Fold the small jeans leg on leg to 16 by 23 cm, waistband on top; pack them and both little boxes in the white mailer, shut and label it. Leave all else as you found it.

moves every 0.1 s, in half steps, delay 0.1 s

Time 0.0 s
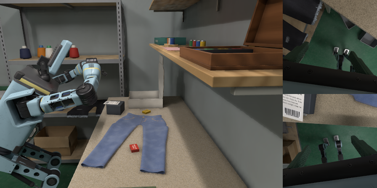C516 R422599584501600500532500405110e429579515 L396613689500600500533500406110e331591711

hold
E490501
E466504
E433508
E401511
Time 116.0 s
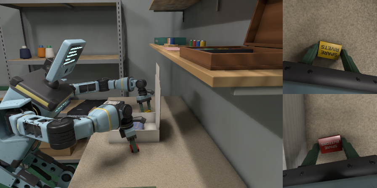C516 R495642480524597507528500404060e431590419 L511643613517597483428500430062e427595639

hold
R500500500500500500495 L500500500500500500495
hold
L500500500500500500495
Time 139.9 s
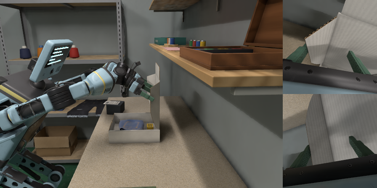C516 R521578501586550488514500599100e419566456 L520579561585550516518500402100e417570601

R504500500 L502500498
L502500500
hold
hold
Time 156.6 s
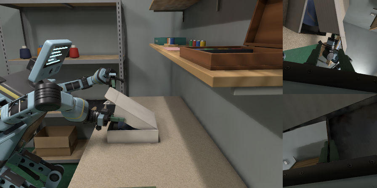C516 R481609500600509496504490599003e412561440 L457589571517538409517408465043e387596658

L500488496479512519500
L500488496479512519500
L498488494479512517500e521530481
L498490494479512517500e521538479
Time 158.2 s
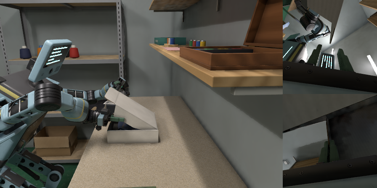C516 R481609500600509496504490599003e412561440 L457581567480486403554416501043e400620640

hold
hold
L500498490500500500495
L501498478500500500487e508508486
L501498468500500502500e511518476
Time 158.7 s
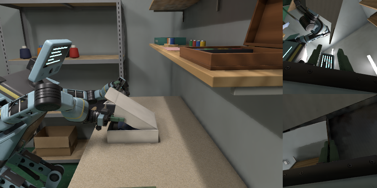C516 R481609500600509496505490599003e412561440 L457581566480486403554416501035e401620639

L501498466500500502492e513520470
L499498464e513520468
L499500466500500500494e511520470
L501500470
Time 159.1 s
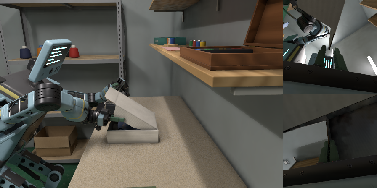C516 R481609500600509496504490599003e412561440 L457581558480486403555417501016e403624633

L501498474
L501502482
hold
hold
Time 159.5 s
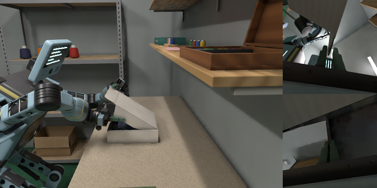C516 R481609500599509496505490599003e412561441 L457580554480486403555416501016e405626630

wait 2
L500502498500500500496
hold
L502502498500500502497
hold
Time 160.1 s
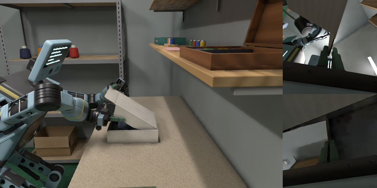C516 R481609500600509496505490599003e412561440 L457580554481486403555416501012e405626630

L500502500500502500497
hold
L502500498498500500497
hold
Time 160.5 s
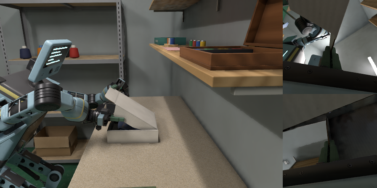C516 R481609500599509496505490599003e412561440 L457581554480486403555416501003e405626630

hold
L500502498500500500506
hold
Le498488512
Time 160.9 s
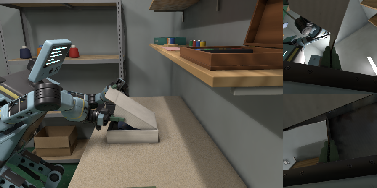C516 R481609500600509496505490599003e412561440 L457580554481486403555416501002e405626630

Le495474524
Le495468528
Le495466528
Le495466526
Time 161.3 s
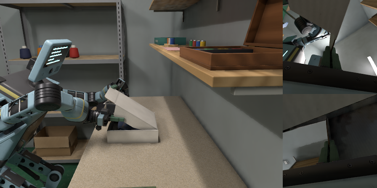C516 R481609500600509496505490599003e412561440 L457581554480485403555416501003e404622634

Le495464524
Le497466520
hold
L502502500
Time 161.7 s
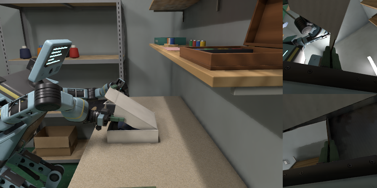C516 R481609500600509496505490599003e412561440 L457580554480485403555416501003e403614639

hold
hold
hold
R500502500500500500521
hold
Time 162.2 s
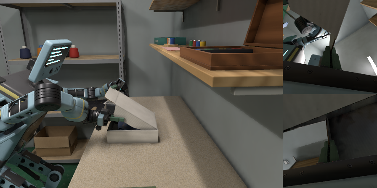C516 R481609500600509496505490599004e412561440 L457581554480485403555416501003e403614639

hold
hold
hold
hold
R480500499500500504500e498506488
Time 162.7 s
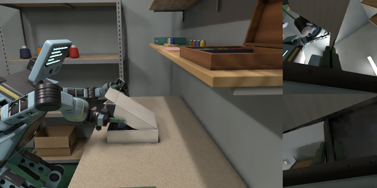C516 R481609500600509496505490599024e412561441 L457581554480485403555416501002e403614639

R458500501500500506503e499514476
R448502500500500510500e499518474
R448506500500500514500e497514476
R448510500499500516500e497508484
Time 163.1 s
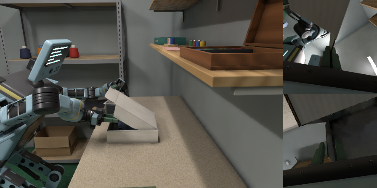C516 R472609501599515496505491599027e412564436 L457581554480485403555416501002e403614639

R450512502499500518496e494496490
R456508505499498520500
R460504505497496522492e490494486
R462500503497496524500e489492484 L502502498500500498500
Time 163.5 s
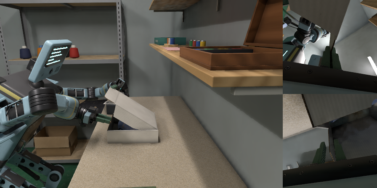C516 R461611501596529497505492600018e410563434 L457581554480486403555416501002e403614639

R460500503497496526495e491500482 L500504498500500494500
R462496505495496526500e495510480 L498508498500500488500e502514492
R464496505495494526496e497512484 L496510498501500482500e502524488
R468494505497494524500e494502488 L494514498501500476500e502526486
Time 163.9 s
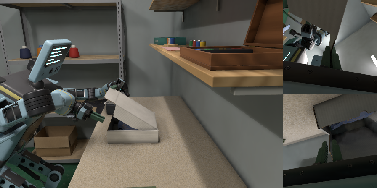C516 R452611502588547499503496600009e408564429 L457581554479487403549413501003e403615638

R470492507497496524500e496500494 L494516498501500470500e503526484
R476490511495496526500e498498500 L494518498501500466500e503526482
R480492513495496526492e502500502 L494518500501500464500e503524482
R483490515497496524500e504498506 L496520500501500464500
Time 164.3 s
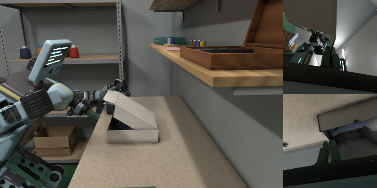C516 R446609504578563501500499600002e408564428 L455585554477493403529404501003e404620635

R487492518497496522500 L496520500501500464500
R493490522499498520500 L498520498501500462500
R497490524499500520500 L500520498501500462500
R501490526499500520500 L500518498501500466500
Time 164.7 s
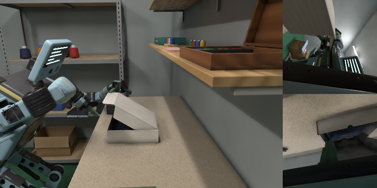C516 R443607509566575502498500600000e409563430 L454589554476499403502400500003e404623633

R503488528499500518500 L500516498501500470500
R505488528499500518500 L500512498501500476500
R505488526499500516500 L500510498501500482500
R503494516500500510500 L502506498500500488500
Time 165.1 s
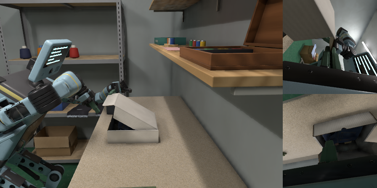C516 R444604515555584501498500600000e411562437 L454592554476504403483401500003e404624633

hold
hold
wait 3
L500500500
R500502498e498494500
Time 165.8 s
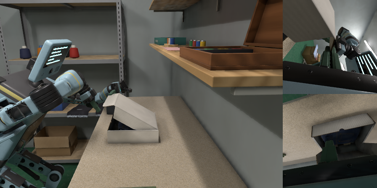C516 R444604516552585501498500600000e412561439 L454593553476505403480402500003e404625632

Re498488500 L500502500e494490504
R500502500e498486500 Le492484502
Re500486500 Le490484500
Re500484500 Le490482498
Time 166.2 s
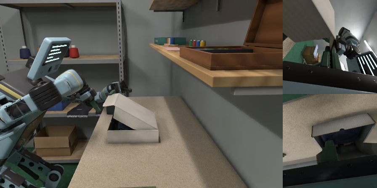C516 R445604516552585501498500600000e411559439 L454593553476505403480402500003e403623633

Re500482500 Le488480498
Re500480500 Le488478498
Re502480500 Le488478498
Re502480500 Le488478496
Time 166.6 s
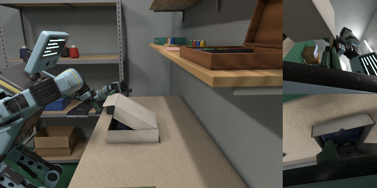C516 R445604516552585501498500600000e411555439 L454593553476505403480402500003e401618632

Re500478502 Le488476496
R498500500e500478502 Le490476498
Re500482502 L500500500e490480498
Re500484500 Le492482496
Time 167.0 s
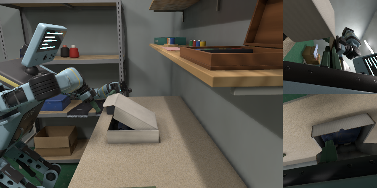C516 R444604516552585501498500600000e412550439 L454593554476505403480402500003e398613631

Re500486500 Le494484498
R500498500e500490500 L500498500e496488498
Re500494500 Le498492498
hold
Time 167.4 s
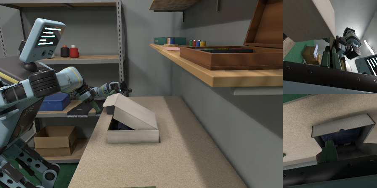C516 R444604516552585501498500600000e412547439 L454593554476505403480402500003e397610631

hold
L500504500500498490500
L500510500501498482500
L500514500501500478500
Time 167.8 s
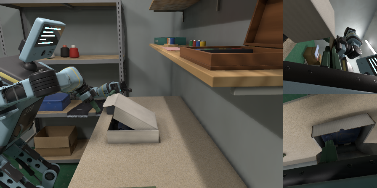C516 R445604516552585501498500600000e412547440 L454593554477506403476403500003e397609631

R502500500 L500514500501500476500
R506500502500500502500 L500516500501500474500
R508500502 L502518500501498470500
R508500502500500502500 L502520500501498468500
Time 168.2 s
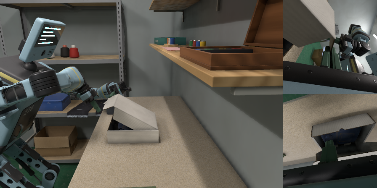C516 R445604516552586501498500600000e412547440 L454597554478510403459409500003e396611630

R508502502500500504500 L502520500501500468500
R512502504500500504500 L504520500501500466500
R514502506500500504500 L504520498501498466500
R516500507500500504500 L506518498501498468500
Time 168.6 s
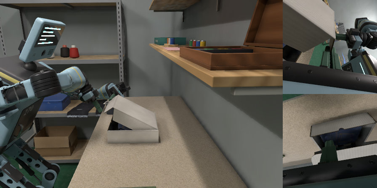C516 R448604517549587501498500600000e412548440 L455601554481516403438421499003e395613630

R516500505500500506500 L506516500501500470500
R516502505500500506500 L506514500501500472500
R516502505500500504500 L506514500501500474500e496502506
R514502504500500504500 L504512500501500478500
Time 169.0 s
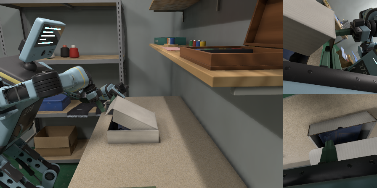C516 R451604518546589501498500600000e413549442 L456605553485520403423436499003e394614630

R512502504500500504500 L504510500501498482500
R508500502 L504504500500498488500
hold
L500500500500500498500
